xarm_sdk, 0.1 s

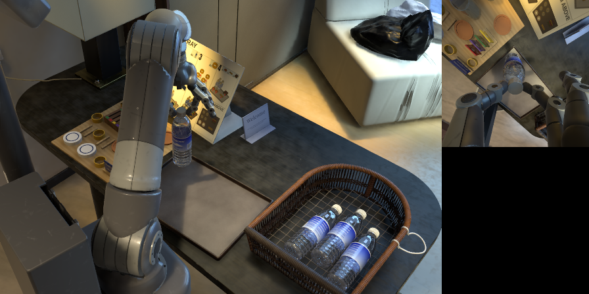R 498 424 1012, 4 -3 -100, 85 -52 5, 25, tips 0 -26 176, 30 95 176, 0 22 178, -30 95 176. Base. Camera -201 -585 1934, 49 57 -66, 77 -64 2
arm.set_servo_cartesian([498.0, 424.3, 1012.2, 177.3, 0.4, 58.3])
arm.set_gripper_position(138)
arm.move_thumb(0.0, -25.7, 175.5)
arm.move_index(30.3, 95.1, 175.9)
arm.move_middle(0.0, 22.3, 178.4)
arm.move_ring(-30.3, 95.1, 175.9)
base.move(0.0, 0.0, 0.0)

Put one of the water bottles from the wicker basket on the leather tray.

arm.set_servo_cartesian([498.0, 431.5, 1003.2, 177.6, 0.1, 56.4])
arm.set_gripper_position(55)
arm.move_thumb(0.0, -14.2, 171.6)
arm.move_index(30.3, 94.9, 176.0)
arm.move_middle(0.0, 4.4, 171.6)
arm.move_ring(-30.3, 94.9, 176.0)
